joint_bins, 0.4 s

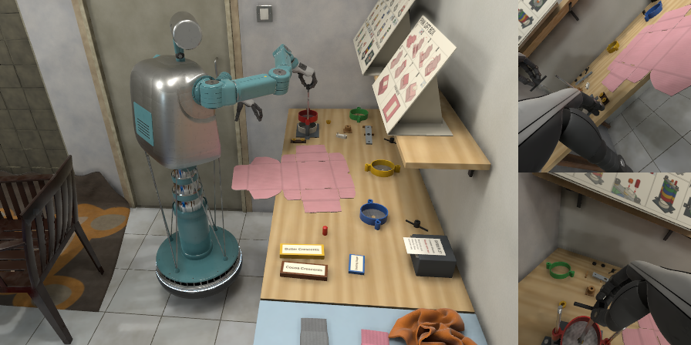R joints 94 13 -78 66 39 -94 114, 684 -132 258, 32 16 -93, 51 -86 3, 14, tips 15 30 124, 21 59 125, 5 60 125. L joints 36 9 -51 127 21 -98 21, 372 -30 135, 3 -2 -100, -71 71 -4, 96, tips 15 12 123, 21 -106 124, 4 -106 125. Torso joints 308. Base. Camera -703 -1571 988, 50 69 -53, 79 -61 -5

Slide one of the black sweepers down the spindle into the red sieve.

127 125 127 120 129 130 122 0 128 128 128 128 128 128 128 128 128 128 128 128 128 128 128 128 255 128 128 128 128 128 128 128 128 128 128 128 128 128
